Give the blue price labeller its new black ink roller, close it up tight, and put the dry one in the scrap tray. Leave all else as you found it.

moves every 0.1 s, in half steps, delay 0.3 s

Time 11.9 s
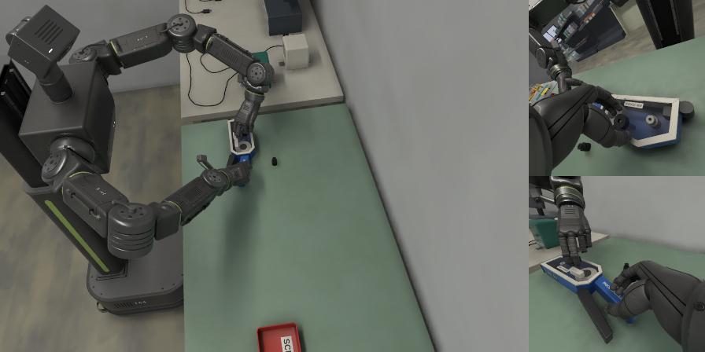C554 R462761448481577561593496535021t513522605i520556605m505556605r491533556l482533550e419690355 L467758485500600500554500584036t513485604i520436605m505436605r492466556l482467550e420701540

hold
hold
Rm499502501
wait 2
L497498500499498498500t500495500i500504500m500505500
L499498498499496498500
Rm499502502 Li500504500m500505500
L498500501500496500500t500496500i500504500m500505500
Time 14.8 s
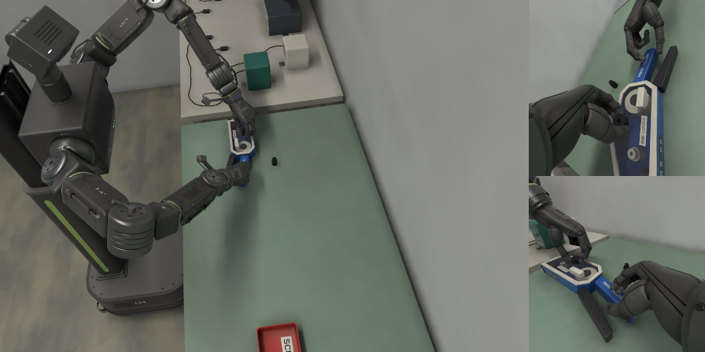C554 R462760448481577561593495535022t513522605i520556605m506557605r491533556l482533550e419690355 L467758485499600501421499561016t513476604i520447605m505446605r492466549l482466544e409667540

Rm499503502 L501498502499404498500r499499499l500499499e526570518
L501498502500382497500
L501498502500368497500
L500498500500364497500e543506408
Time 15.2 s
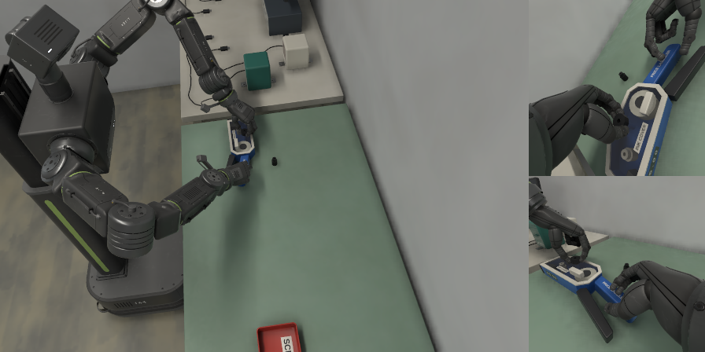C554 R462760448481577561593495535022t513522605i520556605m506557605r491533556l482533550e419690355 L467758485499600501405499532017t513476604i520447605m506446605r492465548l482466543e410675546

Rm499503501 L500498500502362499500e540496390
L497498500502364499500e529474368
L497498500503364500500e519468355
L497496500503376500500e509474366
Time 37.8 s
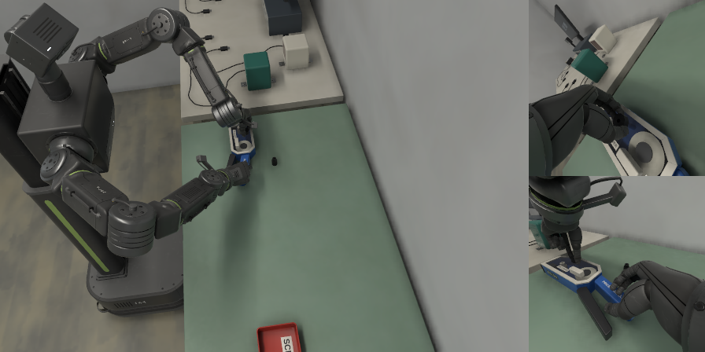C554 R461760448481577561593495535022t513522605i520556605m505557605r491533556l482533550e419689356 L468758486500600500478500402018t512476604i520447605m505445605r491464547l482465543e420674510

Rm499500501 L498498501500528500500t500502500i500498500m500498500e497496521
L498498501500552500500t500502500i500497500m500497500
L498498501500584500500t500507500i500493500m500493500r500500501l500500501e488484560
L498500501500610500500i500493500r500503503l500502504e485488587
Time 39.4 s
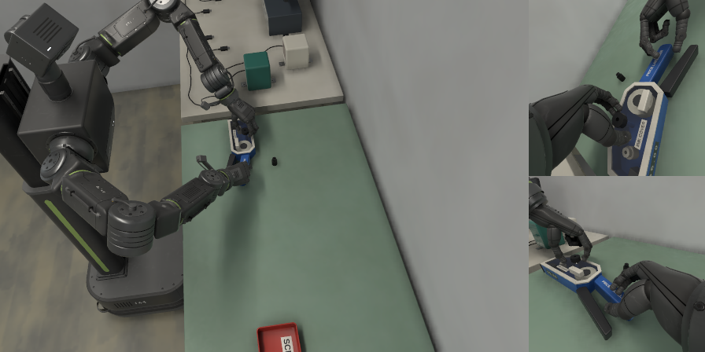C554 R462761447481577561593495535022t513522605i520556605m506557605r491533556l482533550e419689356 L467758486499600502426498568036t512485605i520436605m505436605r491466555l482467549e409683554

Rm498500501 L498498501494632500500
L497498497494638500500e547568444
L497498497494636500500e555538419
L497498497496622501500e551508409
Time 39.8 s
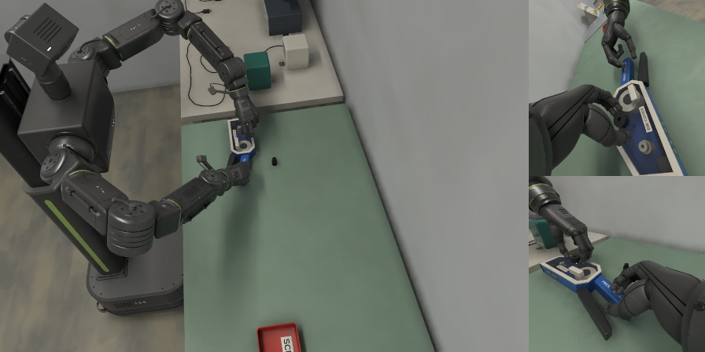C554 R462760448481577561593495535022t513522605i520556605m505556605r491533556l482533550e419689356 L468758486500600502483498599036t512485605i520436605m505436605r491466555l482468550e410700557

L497496497497598500500e546492416
Rm499501501 L499496498499564498500
Rm500501501 L499498498500534500500
hold
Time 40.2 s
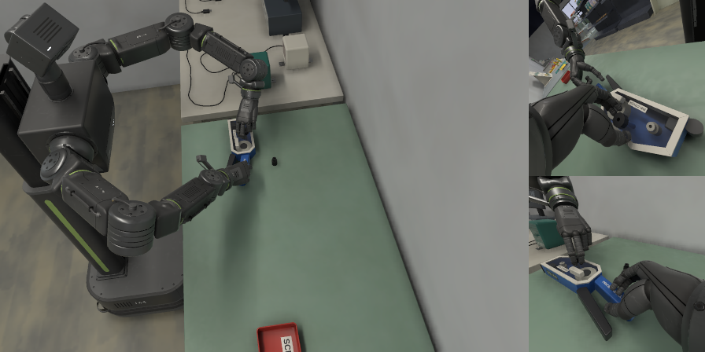C554 R462760448481577561593495535021t513522605i520556605m505556605r491533556l482533550e419689356 L468758486500600500540500591036t512485605i520436605m505436605r491466555l482468550e418704545

L498500501
hold
hold
Lt500496500i500502500m500503500
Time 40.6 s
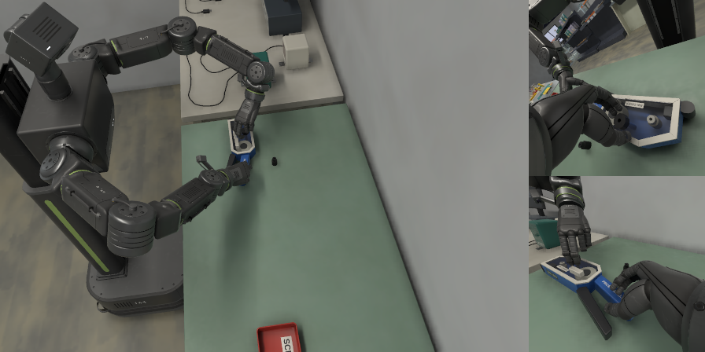C554 R462761447481577561593495535022t513522605i520556605m506557605r491533556l482533550e419689356 L468758486500600500554500584036t512485605i520436605m505436605r491466555l482468550e420704541

L498500501502498499500t500494500i500505500m500505500
L498500501500496500500m500505500
L498500501500494500500t500495500i500504500m500505500
Rm499501501 L499500498500494500500t500495500i500504500m500505500
Lt500495500i500504500m500505500
L497498500500496500500t500500499i500504500m500505500
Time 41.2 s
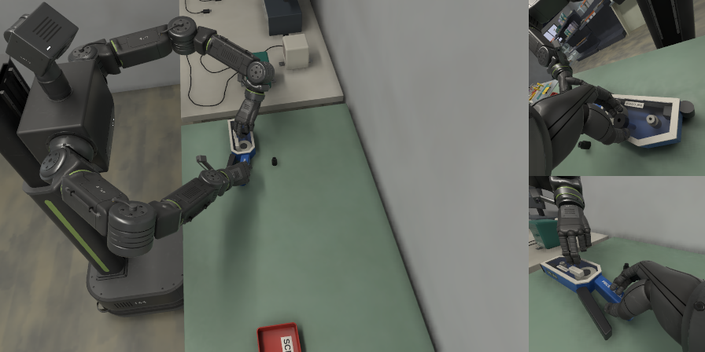C554 R462761447481577561593495535022t513522605i520556605m506557605r491533556l482533550e419689355 L468758486500600500553500585026t512479605i520441605m505441605r491466555l482468550e420703541

L498498501500492500500t500500499i500504500m500501500
L498498501500472500500i500505500e490490522
L498500501500448500500t501495499i500501500m500503499
L498500501502416499500t501490498i499502499m500506498r500500499l500499499
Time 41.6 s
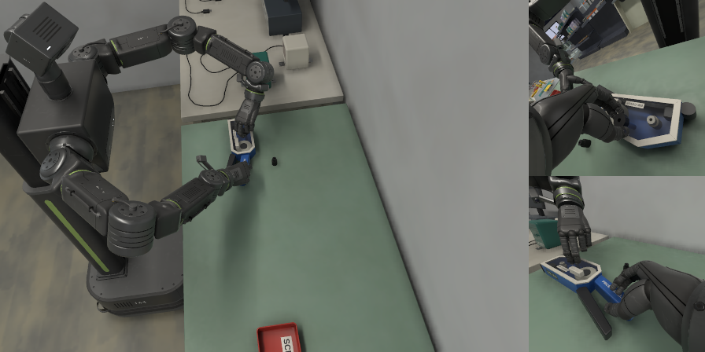C554 R462761447481577561593495535022t513522605i520556605m506557605r491533556l482533550e419689355 L468758486500600500550500586020t512478605i520445605m505446606r491466555l482468550e420703542

Rm498501501 L498500501502392499500t502485496i498505498m500508497r500500497l501500498e455462573
L498498501499374498500t502484496i499507498m499508497l501500498
L498498501497368497500i499507498l501500498e457412542
L497498500496376498500t502486496r500500498l501500498
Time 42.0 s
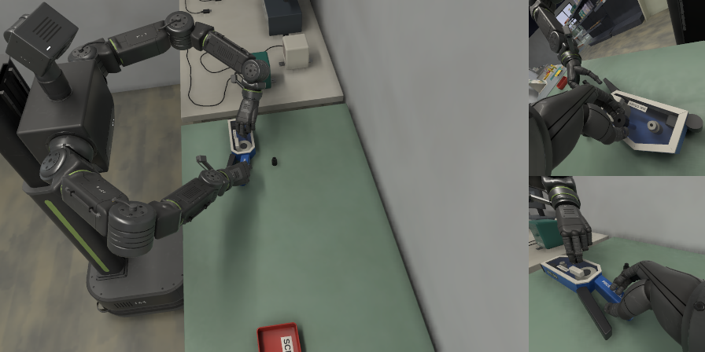C554 R461761447481577561593495535022t513522605i520556605m505557605r491533556l482533550e419689355 L468758486500600501522499598018t512477604i520446605m506446606r491466555l482467549e415700550

Rm499500501 L497498497496388498500m500508497r500500498
L499498498496400498500r500500498l500500498
L497498500497414500500e496354390
Rm500501501 L496498501498426501500m500506497r500500498l500500498e498412423
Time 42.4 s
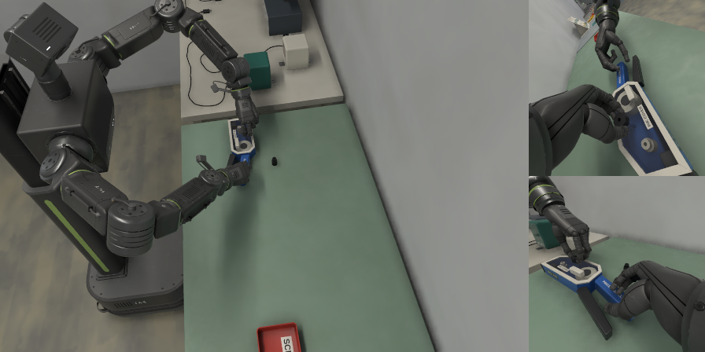C554 R461760448481577561593495535022t513522605i520556605m505557605r491533556l482533550e419689356 L468758486500600502454498589017t513476604i520446605m505447605r492467552l483467547e409684554

L496498501498434501500e500480482
L498498501499434498500e505532522
L501498502500418497500r500499499l500499499e517568535
L503498500500394497500e528574518
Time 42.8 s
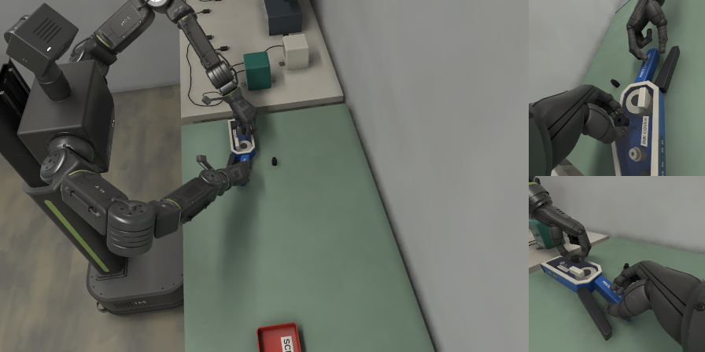C554 R461761447481577561593495535022t513522605i520556605m505557605r491533556l482533550e419689356 L467758486499600501417498555017t512476604i520446605m505447605r492467549l482467544e409668542

L503496500500376497500
L501496502500366497500e543526437
L500498500500362497500r500499499l500499499e542496401
L500498500502362499500e538484378
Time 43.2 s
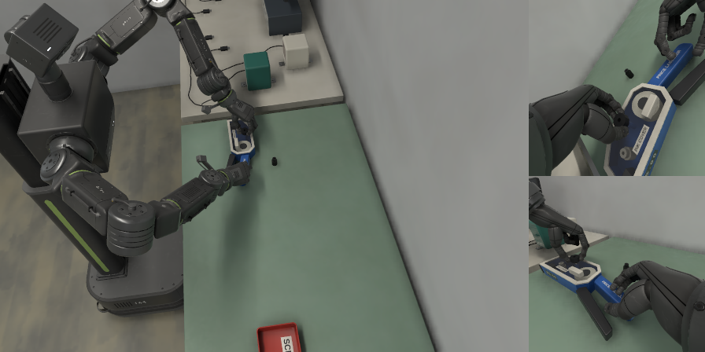C554 R461761447481577561593495535022t513522605i520556605m505556605r491533556l482533550e419689356 L467758486499600501401498517017t512476604i520446605m505447605r492466548l482466544e412677545

L497498500502362499500e530478366
L497498500503362500500e521478361
L497496500503376500500t501485496r499499499e513484373
L497496500503396500500e507492394
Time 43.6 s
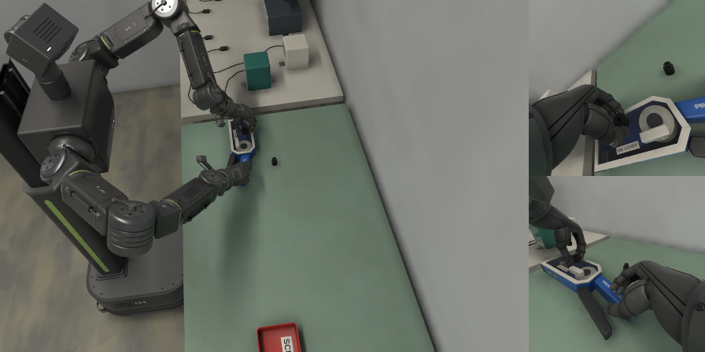C554 R461761447481577561593495535022t513522605i520556605m505557605r491533556l482533550e419689356 L468758486499600499416499446017t512476604i520446605m505447605r492465548l482465543e418675529

L497496500502430499500
L497498500500460500500
L498498501
Rm498500501
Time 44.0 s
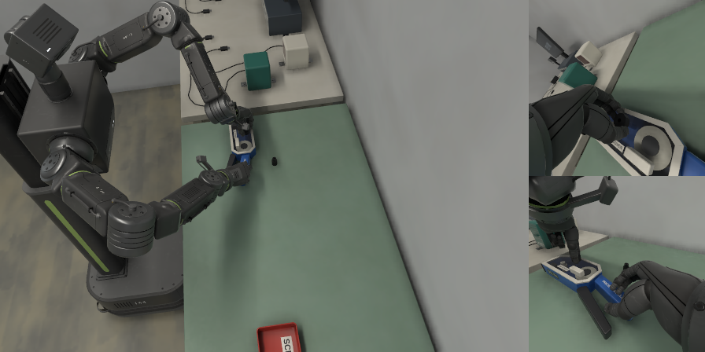C554 R462761447481577561593495535022t513522605i520556605m506557605r491533556l482533550e419689356 L468758486500600500471500404017t512477604i520446605m505447605r491464547l482465543e420673512

hold
hold
L498498501500502500500t501491498i499504499m500504499
L498498501500504500500t500498500i500501500m500501500
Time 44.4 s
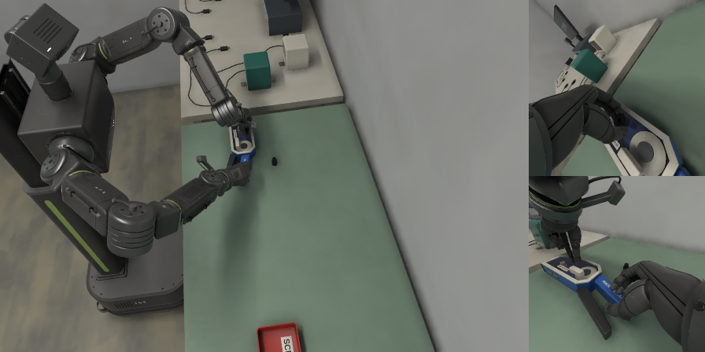C554 R462760447481577561593495535022t513522605i520556605m505557605r491533556l482533550e419689356 L468758486500600499478499402017t512476604i520447605m505447605r491464547l482465543e420674511

Lt500501500i500499500m500499500
L498498501500508500500t500501500i500498500m500499500
Rm499500501 L498498501500526500500t500502500i500498500m500498500
L498498501500552500500t500502500i500497500m500497500
L498500501500584500500t500506500i500493500m500492500r500500501l500501502e489482554
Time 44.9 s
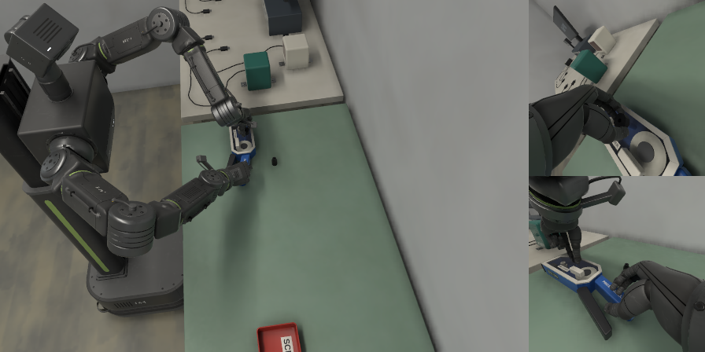C554 R462760447481577561593495535022t513522605i520556605m505557605r491533556l482533550e419689356 L468758486500600500476499403021t512479605i520445605m505446605r491464547l482465543e420673511

Rm500500501 L497500500500610500500t501506500i500493500m500492500r500501503l500501503e487492587
L497500500500626500500r501503504l501502503e487516624
L497500500500634500500r500501505l501501504e481528637
L497500503499636498500e473540641
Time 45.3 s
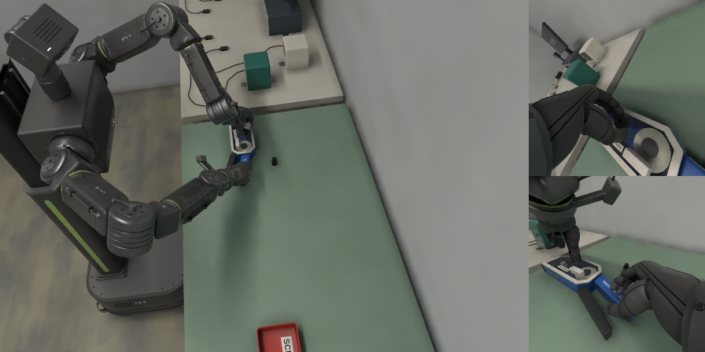C554 R461760447481577561593495535022t513522605i520556605m505557605r491533556l482533550e419689356 L468758486499600500448500414030t512482605i520440605m505440606r491464548l481466544e418671518

L497498503499638498500r500500502l500500503e465548638
L496498501499638498500r500500502
Rm499501501 L497498503499636498500e461546605
L497500503497628500500r500500502l501500501e467540578
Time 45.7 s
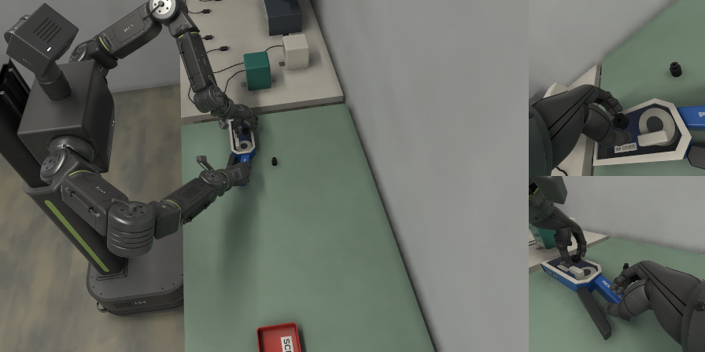C554 R462761447481577561593495535022t513522605i520556605m506556605r491533556l482533550e419689356 L468758486499600500405499470036t513485605i520437605m505436606r491466553l482467548e415676539

L500500503497620500500
L503498503496612498500e487550543
L506496500495608497500
L504496499496610498500
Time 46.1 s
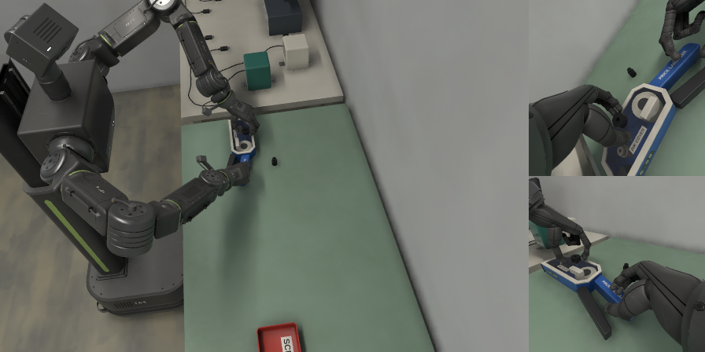C554 R462760447481577561593495535022t513522605i520556605m505557605r491533556l482533550e419689356 L467758486498600502409498542036t513485605i520436605m505436606r492466555l482467550e409681553

L501498502496618498500
L500498500496628501500
Rm499501501 L497498500496636501500e544576450
L496498498496638501500
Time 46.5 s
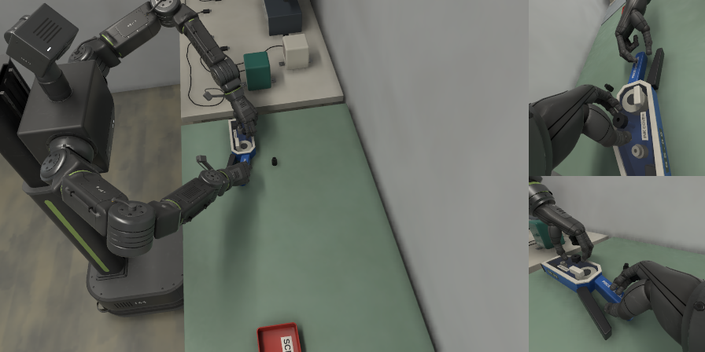C554 R462760447481577561593495535022t513522605i520556605m505557605r491533556l482533550e419689356 L468758486499600502449498586036t513485605i520436605m505436606r492466555l482467550e409694557

L497498497494624500500e551524412
L497498497494602500500e545502417
L499496498497568500500
hold
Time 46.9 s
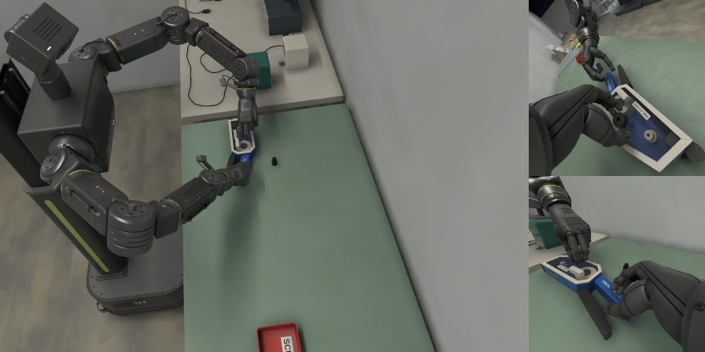C554 R462761447481577561593495535022t513522605i520556605m505556605r491533556l482533550e419689356 L468758486500600501527499596036t513485605i520436605m505436606r492466555l482467550e416704549

Rm499501501
L498500501
hold
hold
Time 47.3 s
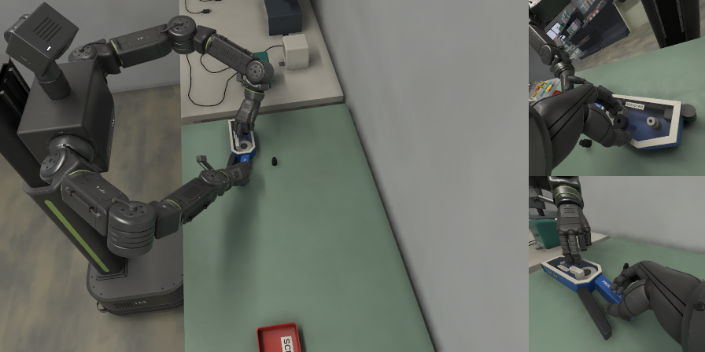C554 R462761447481577561593495535022t513522605i520556605m505557605r491533556l482533550e419689356 L468757486500600499553500585036t513485605i520436605m505436606r492466555l482467550e420703541

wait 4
L498502501
hold
hold
hold
L500498500500498500500t500497500i500503500m500503500
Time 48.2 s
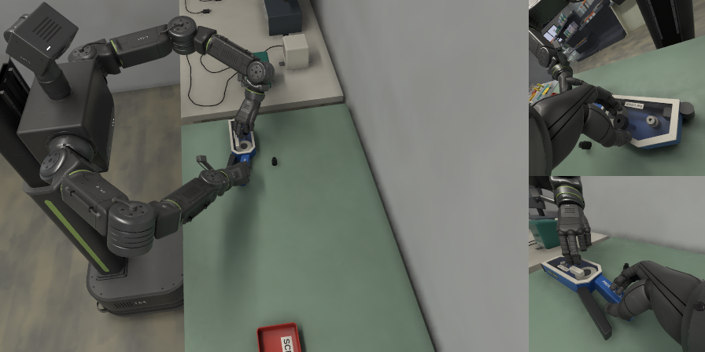C554 R462761447481577561593495535022t513522605i520556605m505557605r491533556l482533550e419689355 L468758486500600500554500584036t513485605i520436605m505436606r492466555l482467550e420703541

Lt500494500i500505500m500506500
L500498500500496500500i500505500
L499500498500496500500t500495500i500506500m500506500
L499500498500494500500t500495500i500506500m500506500
Lt500495500i500506500m500506500
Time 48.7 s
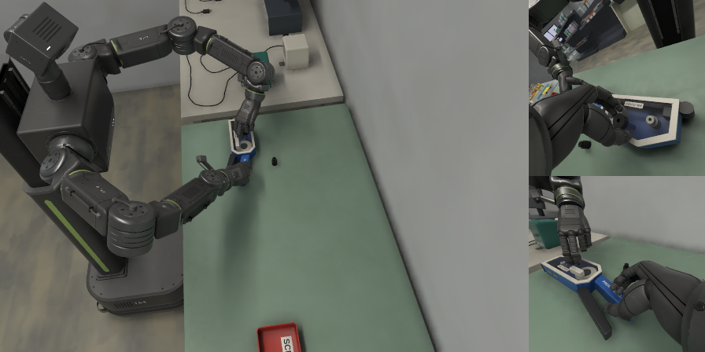C554 R462761447481577561593495535022t513522605i520556605m505557605r491533556l482533550e419689355 L468758486500600500553500585029t513482605i520440605m505440606r492466555l482467550e420703541

L498500501500494500500t500495500i500506500m500501500
L498500501500492500500t500496498i499502499m500503498
L500500503500474500500t501490497i499504498m500505497r500500498l500500498e490492522
L498500501500450500500t501489497i499505498m500506498
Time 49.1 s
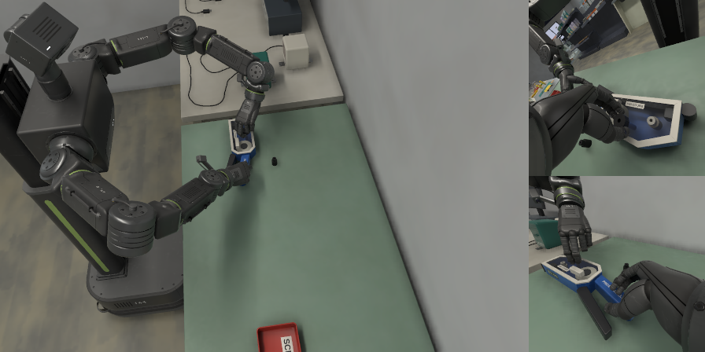C554 R461761447481577561593495535022t513522605i520556605m505557605r491533556l482533550e419689355 L468758485500600500551500586020t513478605i521446606m505446606r492466555l482467550e420703542

L498498501500416500500r500500497
L498498501502390499500t502489497i498506498m499506498l501500498e455462573
L498498501500374500500t502487496i498507498m499507497r500500498e452436564
L498498501499368498500t502486496i498508498m500508497r500500498l501500498
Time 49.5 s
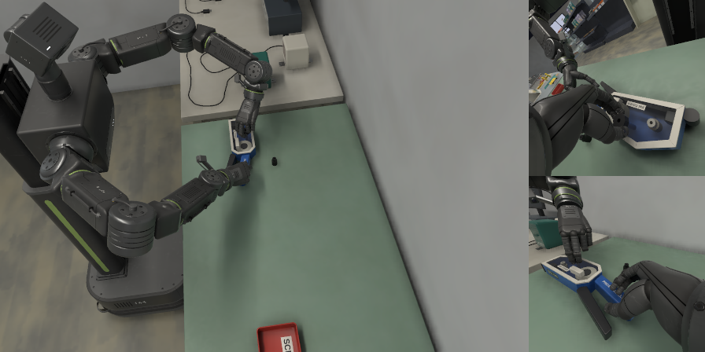C554 R462761447481577561593495535022t513522605i520556605m505557605r491533556l482533550e419689356 L468758486500600501536500593018t512476604i521446605m506446605r492466554l482467548e417702547

L498498501496376498500r500500498l500500498
L499498498497386497500r500500498e480360462
L499498498497400497500r500500498l500500498
L497498503497414500500e496356390
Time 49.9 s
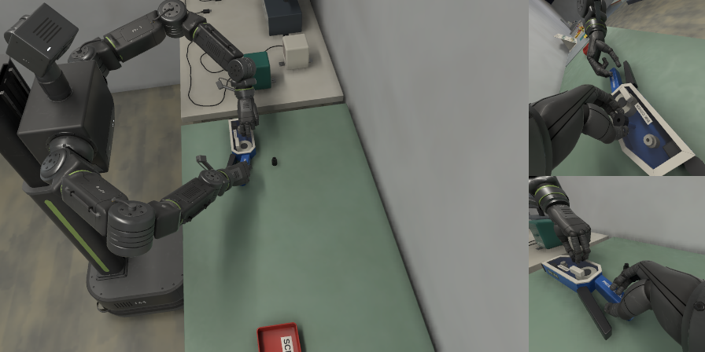C554 R461760447481577561593495535022t513522605i520556605m505557605r491533556l482533550e419689356 L468758486500600502470498595017t513476604i520446605m505446605r492466551l483467546e410689555

L495498504497428500500i499506498m499505498r500499498l500499499e496416427
L495498504498436501500e500484484
L497500503499436498500e505532525
L501500502499420498500e516566537
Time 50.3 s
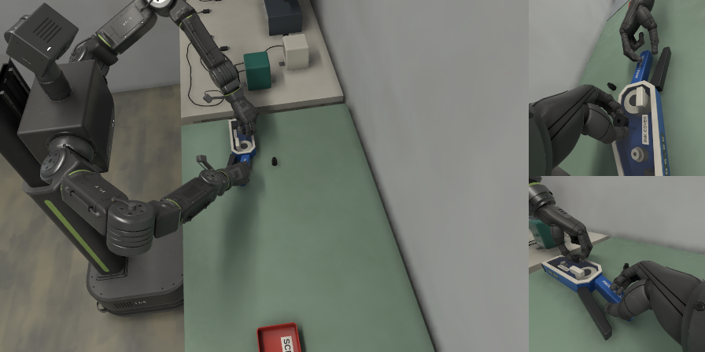C554 R461760447481577561593495535022t513522605i520556605m505557605r491533556l482533550e419689356 L468758485500600501425499566017t512477604i520447605m506447605r492467549l482467544e409668542

L501498502500398497500i499509497m500507497r500499499l500499499e525572520
L501498502500378497500
L501498502500368497500
L500498500500364497500e544508410
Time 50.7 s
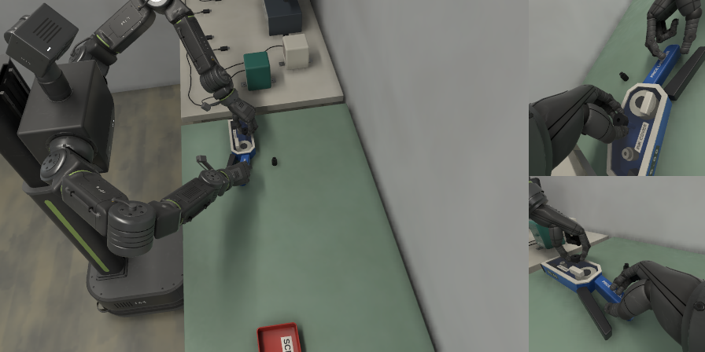C554 R461760447481577561593495535022t513522605i520556605m505557605r491533556l482533550e419689356 L468758485499600500403499526017t512476604i520446605m505446605r492465548l482466543e411674546

L500498500502362499500e539486383
L498498501502362499500e530474366
L497498500503362500500e521474356
L497498500503374500500e512480369
